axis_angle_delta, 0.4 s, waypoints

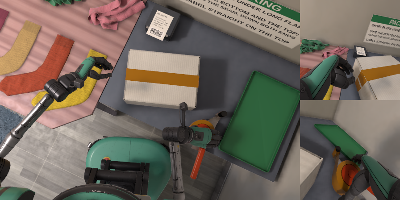R 292 -333 51, 8 -12 -99, -10 -99 11, 96, tips 15 -21 118, 21 115 119, 4 116 120, -13 116 116, -29 113 96. L 492 53 163, 1 -71 -70, -100 -2 0, 12, tips 15 -33 125, 21 -60 125, 4 -60 125, -13 -61 122, -27 -63 109. Base. Camera 269 -131 1199, 12 2 -99, 8 -100 -1

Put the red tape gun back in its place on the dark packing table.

right position: 0.0 0.0 -1.8; rotation: 0.47 0.83 0.29 0.3; thumb: 0.0 0.0 0.0; index: 0.0 0.0 0.0; middle: 0.0 0.0 0.0; ring: 0.0 0.0 0.0
left position: 0.0 0.0 0.0; gripper: 1.2; thumb: 0.0 0.0 0.0; index: 0.0 0.0 0.1; middle: 0.0 0.0 0.1; ring: 0.0 -0.1 0.0; little: 0.0 0.0 0.0
base: 0.0 0.0 0.0
